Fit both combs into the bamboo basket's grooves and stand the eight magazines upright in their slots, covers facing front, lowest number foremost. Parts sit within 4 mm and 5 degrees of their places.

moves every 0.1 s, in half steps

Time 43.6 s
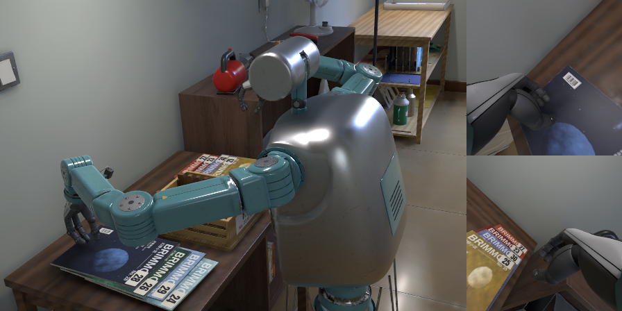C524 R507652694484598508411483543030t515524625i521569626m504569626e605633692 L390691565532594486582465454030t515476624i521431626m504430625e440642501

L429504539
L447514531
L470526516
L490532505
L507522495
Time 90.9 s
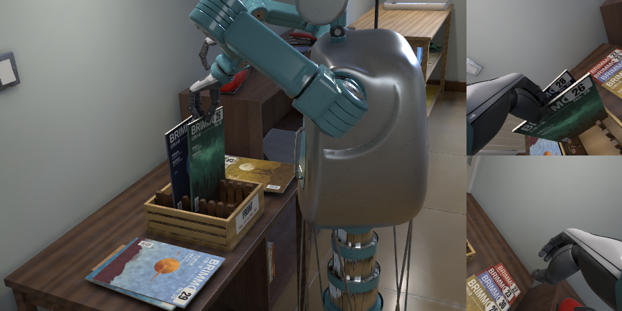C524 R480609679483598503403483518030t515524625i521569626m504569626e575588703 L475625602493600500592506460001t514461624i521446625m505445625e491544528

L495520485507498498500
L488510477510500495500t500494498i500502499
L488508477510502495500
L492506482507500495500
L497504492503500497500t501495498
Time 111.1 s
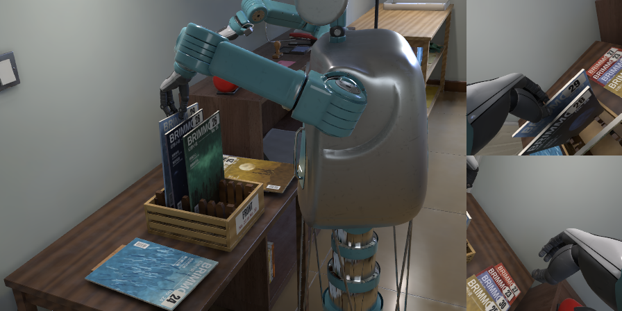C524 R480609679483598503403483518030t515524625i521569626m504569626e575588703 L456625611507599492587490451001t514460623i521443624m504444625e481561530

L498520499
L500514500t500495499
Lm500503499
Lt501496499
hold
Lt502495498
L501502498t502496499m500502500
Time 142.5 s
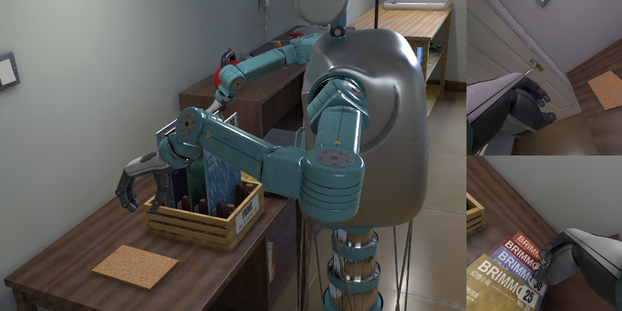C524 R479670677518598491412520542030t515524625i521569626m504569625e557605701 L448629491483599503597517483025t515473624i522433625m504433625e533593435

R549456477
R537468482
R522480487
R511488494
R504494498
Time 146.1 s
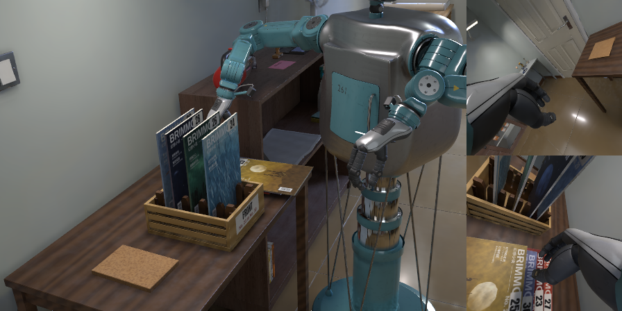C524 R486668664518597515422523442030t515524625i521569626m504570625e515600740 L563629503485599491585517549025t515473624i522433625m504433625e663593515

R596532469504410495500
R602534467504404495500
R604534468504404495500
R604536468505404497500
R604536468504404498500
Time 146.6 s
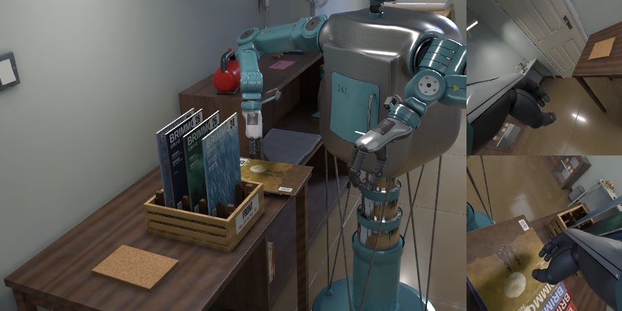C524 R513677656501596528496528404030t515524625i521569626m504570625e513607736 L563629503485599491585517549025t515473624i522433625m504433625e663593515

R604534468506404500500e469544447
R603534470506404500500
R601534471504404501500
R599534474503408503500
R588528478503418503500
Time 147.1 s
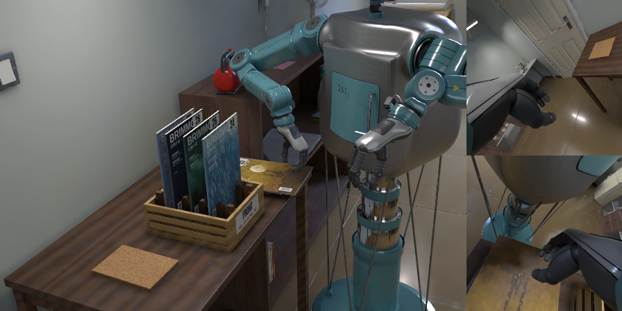C524 R540686648476595521570532437030t515524625i521569626m504570625e506621718 L563629503485599491585517549025t515473624i522433625m504433625e663593515

R571522482503434503500
R547516488502456501500
R526510494502476501500
R511504496500490500500
hold
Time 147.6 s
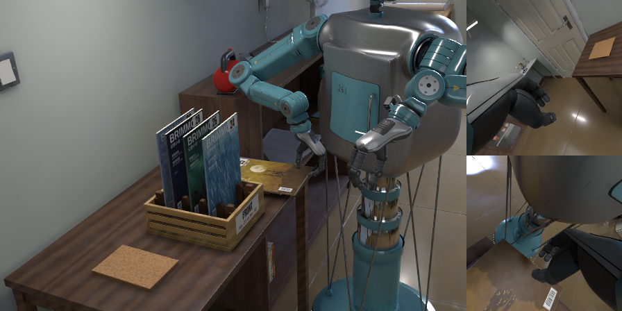C524 R549689645469594514585534461030t515524625i521569626m504570625e505629705 L563629503485599491585517549025t515473624i522433625m504433625e663593515

hold
hold
hold
R497512497
R493526496500502500500
R494534498
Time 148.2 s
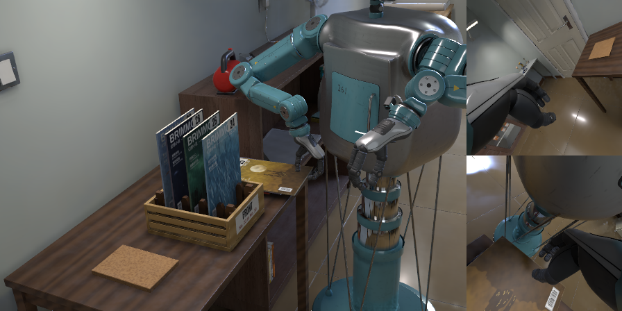C524 R548693645469594515585534460030t515524625i521569626m504570625e505630705 L563629503485599491585517549025t515473624i522433625m504433625e663593515

R494534498
R489524501
R481510510
R466502518
R452500522
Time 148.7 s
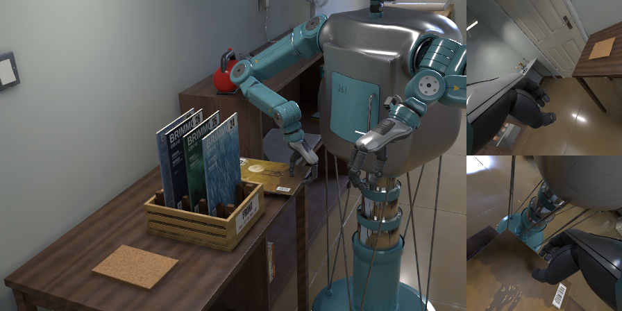C524 R542697647469594515585534460030t515524625i521569626m504570625e506629709 L563629503485599491585517549025t515473624i522433625m504433625e663593515

R445500527
R444500525
R445500527
R445500527
R445502527
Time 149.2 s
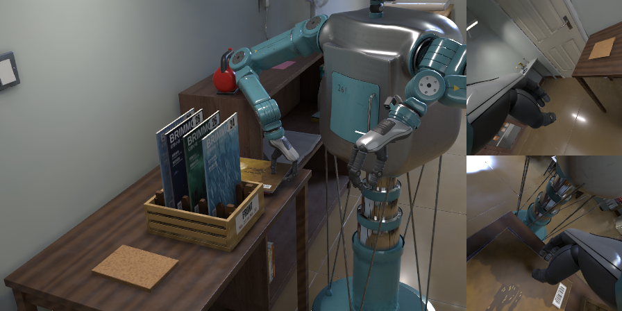C524 R527697654469594514585534459030t515524625i521570626m504570625e506620718 L563629503485599491585517549025t515473624i522433625m504433625e663593515

R447502525i500499499
R456500520
R467500517m500499500
R482500508
hold
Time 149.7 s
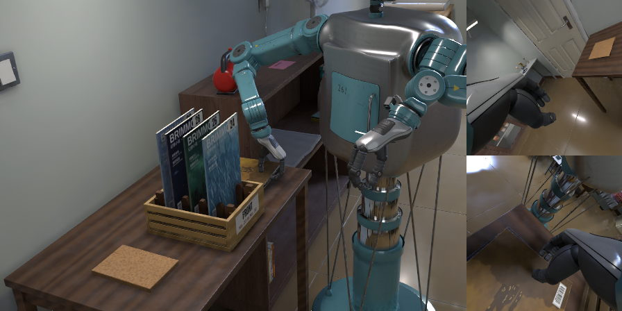C524 R518697658469594514585534459031t515524625i521570625m504570625e507616723 L563629503485599491585517549025t515473624i522433625m504433625e663593515

Ri499498500
Rm500498500
hold
R503500500i500498500
hold
R490500505
R477500512
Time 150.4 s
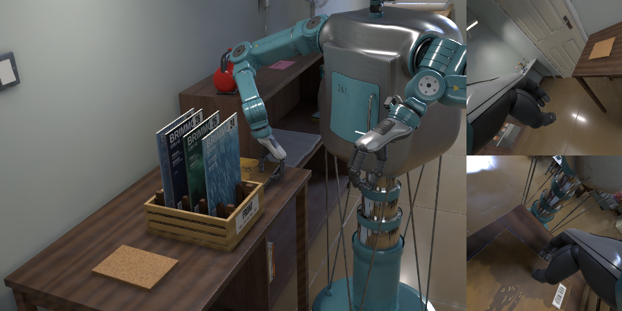C524 R518697658469594514585534460030t515524625i521569625m504569625e506616723 L563629503485599491585517549025t515473624i522433625m504433625e663593515

R468500515
R468500515i501499500
R479500509
hold
R501496498m501500500
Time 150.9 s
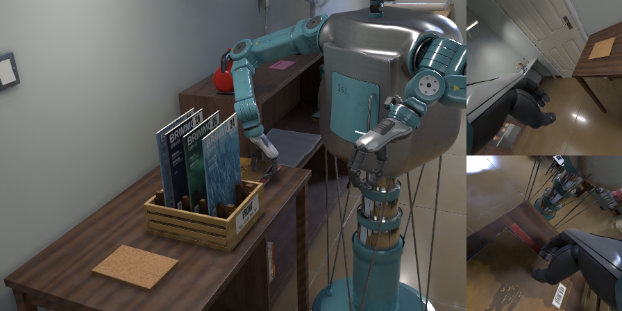C524 R513697661469594514585534459030t515524625i522569625m504569625e507614725 L563629503485599491585517549025t515473624i522433625m504433625e663593515

R504492498
R496494502
R486498507i500501500
R480500511m499500500
R480500511i499501500
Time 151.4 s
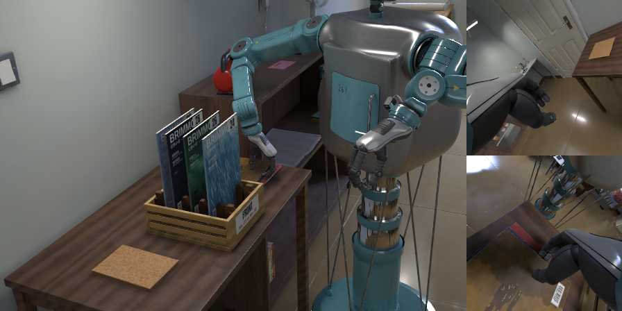C524 R510696662469594514585534459030t515524625i522569625m505570626e507613726 L563629503485599491585517549025t515473624i522433625m504433625e663593515

R486500507
R496500502
R504496498
R504494498
R496494502
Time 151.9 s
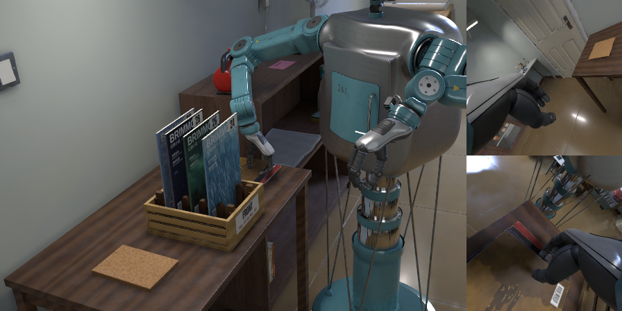C524 R509695663469594514585534459030t515524625i521570625m504570626e507612726 L563629503485599491585517549025t515473624i522433625m504433625e663593515

R486498507
R481500510501500498500
R481500510e496490499
R486500507
R496498502
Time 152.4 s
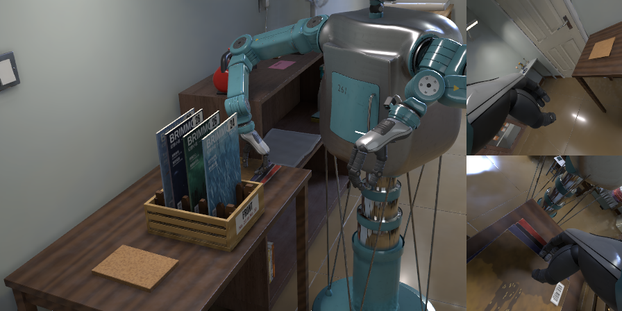C524 R505695665470594515585534460031t515524625i521570625m504570626e507611727 L562629503485599491585517549025t515473624i522433625m504433625e663593515

R504484498
R508468497
R510460495
R511462496
R507476498
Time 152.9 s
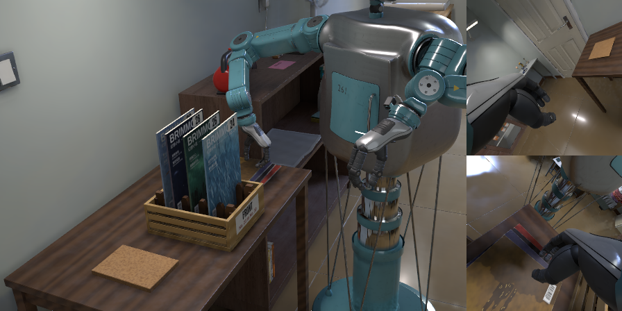C524 R507687664469594515585534460030t515524625i521570625m504569626e507608729 L563629503485599491585517549025t515473624i522433625m504433625e663593515

hold
hold
hold
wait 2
Re494488498
Re487474491
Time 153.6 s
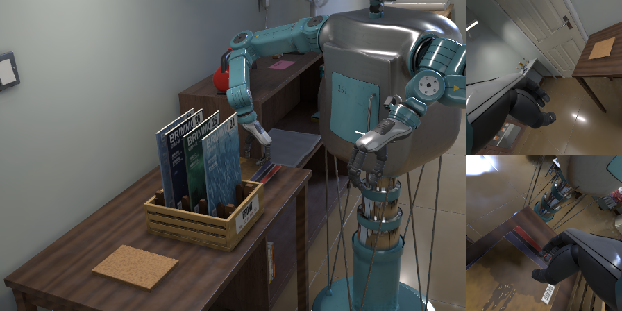C524 R508686664470594515585534460030t515524625i521570625m504569626e507607728 L563629503485599491585517549025t515473624i522433625m504433625e663593515

R498498499e485470490
Re486472488
R500500500e485466487
Re485466484
Re486466485
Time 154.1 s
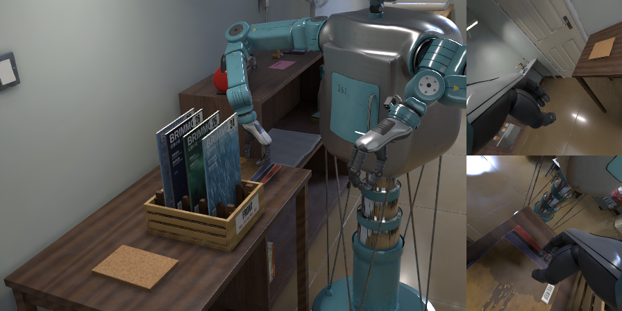C524 R507686664469594515585534459030t515524625i521570625m504569626e503598725 L563629503485599491585517549025t515473624i522433625m504433625e663593515

Re486466483
Re486464480
Re485464474
Re485460471
Re488468474
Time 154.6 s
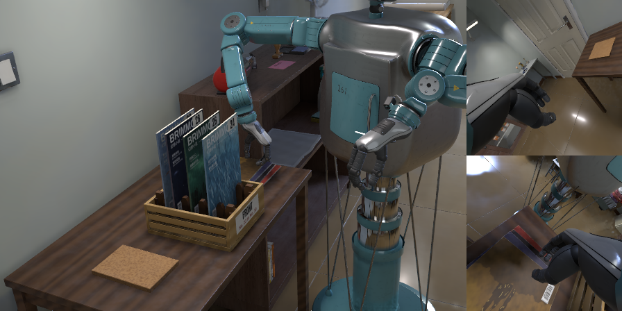C524 R507686663469594515585534459030t515524625i521570625m504569626e499589719 L563629503485599491585517549025t515473624i522433625m504433625e663593515

hold
hold
R502500501
hold
Rt500502500i500499500m500498500
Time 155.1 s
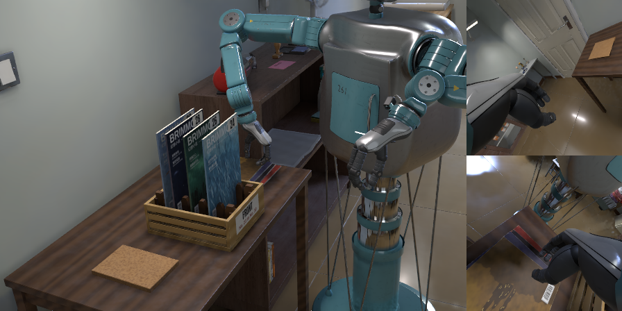C524 R508686664470594515585534459030t515524625i521570625m504569626e498587717 L563629503485599491585517549025t515473624i522433625m504433625e663593515

R496500502502506501500t500503500m500499500
R489500504502516501500t500501500m500499500e509512521
R477498509502534501500t500502500i500499500m500499500e518524537
R463498516503552503500t500501500i500498500e526530549
R450496518506568505500m500499500e529534549
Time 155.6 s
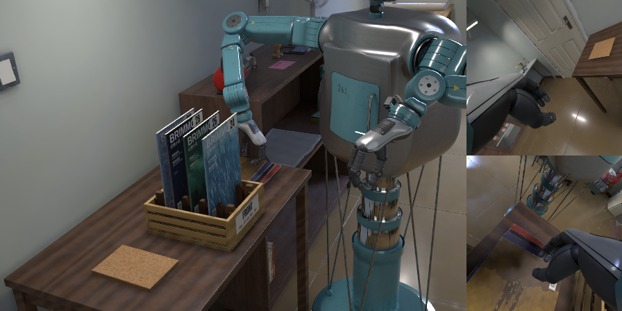C524 R503685666473593523572536441026t515527625i521568625m504568625e502591724 L563629503485599491585517549025t515473624i522433625m504433625e663593515

R442496521506580505500e530530545
R438496526506584505500
R437496527506586505500
R437498525507586504500
R437500525509586502500
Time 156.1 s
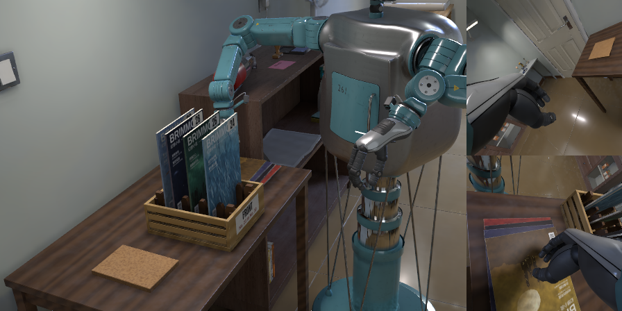C524 R487684673496591542510542410025t515527625i521567625m504567625e507595731 L563629503485599491585517549025t515473624i522433625m504433625e663593515

R437500527508586499500
R435500529507586498500
R435500529507586498500e492496491
R435500529507584498500e487494484
R437502530507584495500
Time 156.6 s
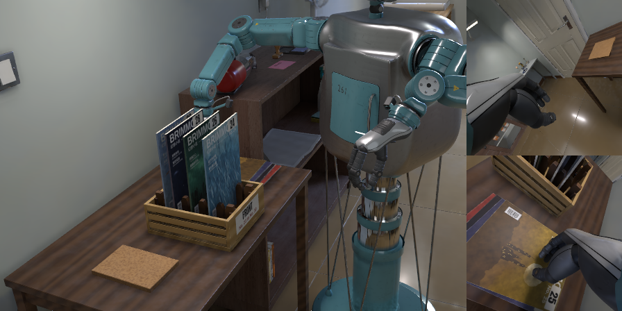C524 R471684681532587537444549433025t515527625i521567625m504567625e505594730 L562629503485599491585517549025t515473624i522433625m504433625e663593515

R437504533505586494500
R439508534504586495500
R440510533504586495500
R443512533502584494500
R444512534501580493500e485508471
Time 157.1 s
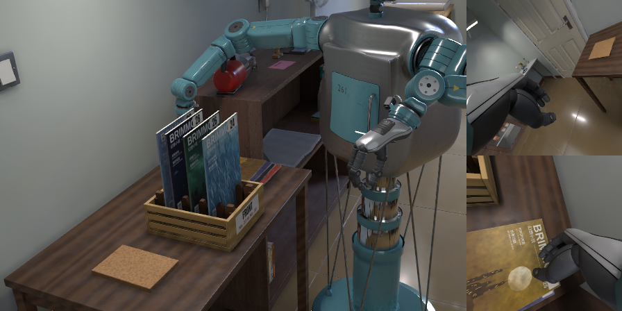C524 R456686688555583503417555494025t515527625i521567625m504567625e502597724 L563629503485599491585517549025t515473624i522433625m504433625e663593515

R453512530500570494500
R459508523501558496500
R474506515501540498500
R485504508501524498500
R493502505500512500500
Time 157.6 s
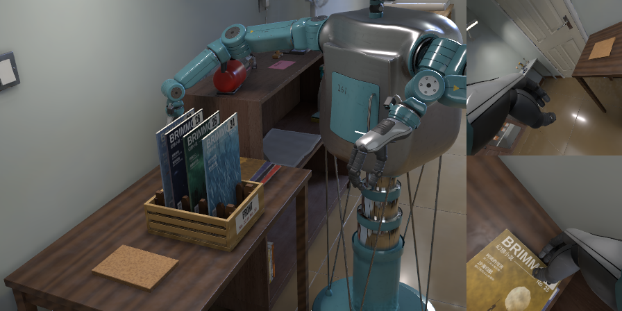C524 R447688693554581476426559532025t515527625i521567625m504567625e499600718 L563629503485599491585517549025t515473624i522433625m504433625e663593515

R497502503
hold
hold
R500510500
R500522500
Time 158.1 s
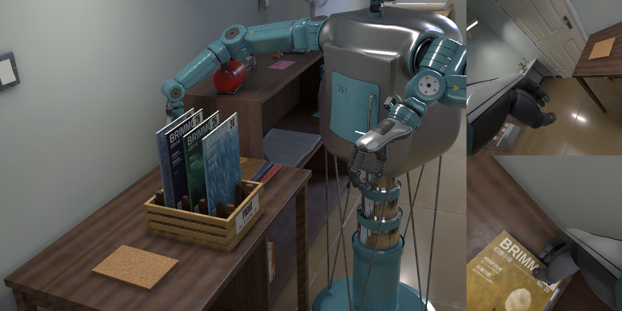C524 R446689693553581475426559533025t515527625i521567625m504567625e499601718 L563629503485599491585517549025t515473624i522433625m504433625e663593515

R501536498
R501544498
R501538498
R505524497
R514512493
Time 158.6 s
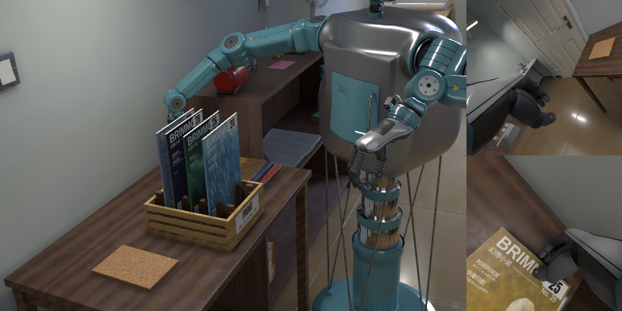C524 R447698692553581475426559533025t515527625i521567625m504567625e499606715 L562629503485599491585517549025t515473624i522433625m504433625e663593515

R521504491
R518500492
R512498495
R507498498
hold
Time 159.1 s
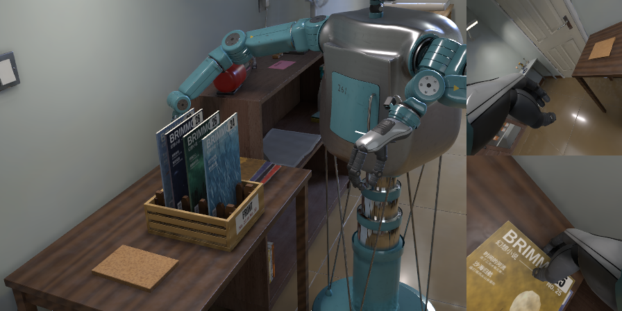C524 R451699691553581476426558533025t515527625i521567625m504567625e500604718 L562629503485599491585517549025t515473624i522433625m504433625e663593515

hold
Ri501499500
Rt500503500i501500500m500497500
Rt500505500m500495500
Rt500505500m500495500
Rt500505500m500494500
Rt500505500m500494500
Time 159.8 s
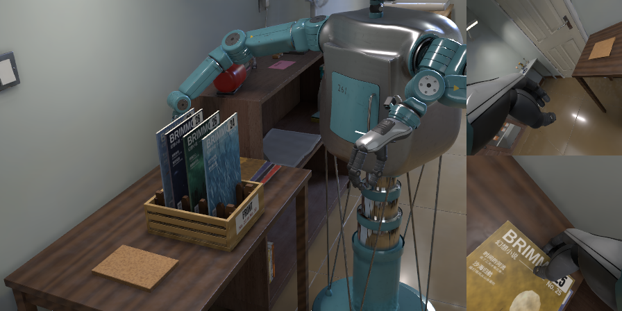C524 R451699691553581475426559533018t515532625i522568626m504562626e500604718 L563629503485599491585517549025t515473624i522433625m504433625e663593515

Rt500505500m500499500
Rt500504498i499497499m500498498
Rt501510496i499492498m500496497
Rt502516494i499488497m501493497
Rm501492497
hold
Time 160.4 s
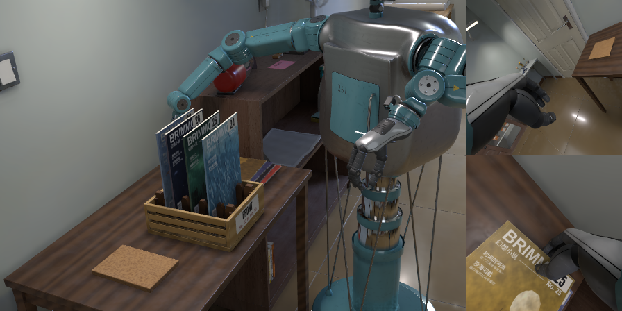C524 R451698691554581475426559533011t516537623i521565625m504561625e500604718 L562629503485599491585517549025t515473624i522433625m504433625e663593515

hold
Rt501513495
hold
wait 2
R497502500
R496502502
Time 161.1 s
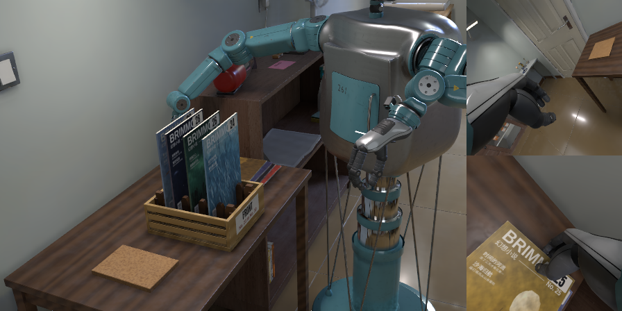C524 R451698691554580475427560533010t515538623i521565625m504560625e500605717 L563629503485599491585517549025t515473624i522433625m504433625e663593515

R496500502
R493498502
R492494503
R492486503
R493476505
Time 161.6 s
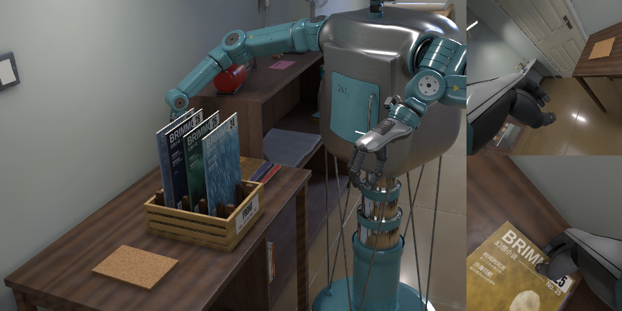C524 R449696691554580475427559533008t515538623i521563625m504559625e500604717 L563629503485599491585517549025t515473624i522433625m504433625e663593515

R497464503
R503452500502500501500e504466522
R508436497i500492497m500493496e509456529
R515424492
R525414490502500501500
